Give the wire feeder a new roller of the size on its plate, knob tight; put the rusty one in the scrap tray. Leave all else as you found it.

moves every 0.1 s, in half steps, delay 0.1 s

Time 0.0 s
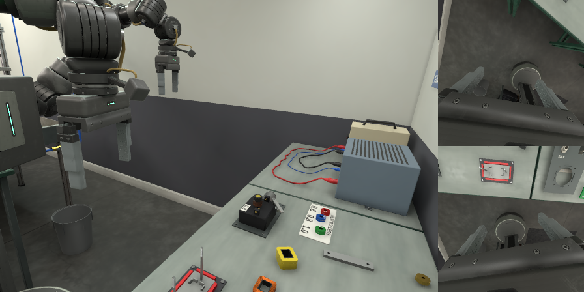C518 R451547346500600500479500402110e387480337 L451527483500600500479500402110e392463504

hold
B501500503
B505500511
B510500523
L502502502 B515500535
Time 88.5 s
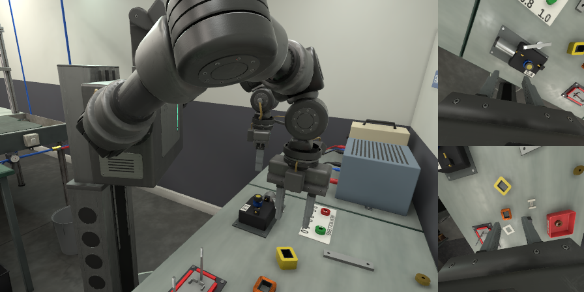C518 R538578359500600500587500450045e498493316 L533578437500600500480500402050e520475491

L500500500
hold
hold
hold
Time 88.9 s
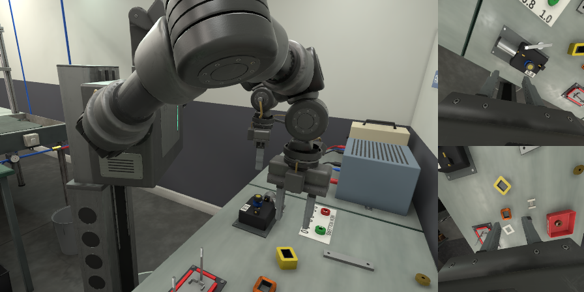C518 R538578359500600500587500450045e498493316 L533578437500600500480500402050e520475491

hold
hold
hold
hold
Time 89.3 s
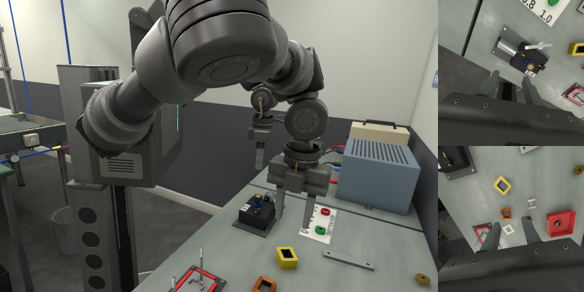C518 R538578359500600500587500450045e498493316 L533578437500600501480501402050e520475491

hold
hold
hold
hold
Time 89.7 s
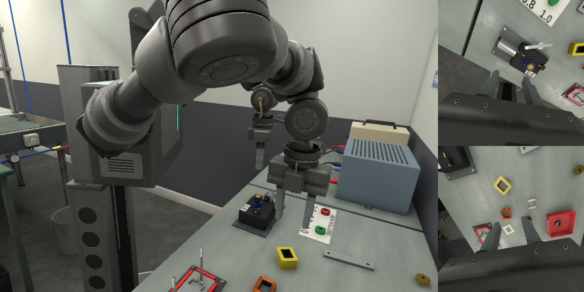C518 R538578359500600500587500450045e498493316 L533578437500600500480500402050e520475491

done
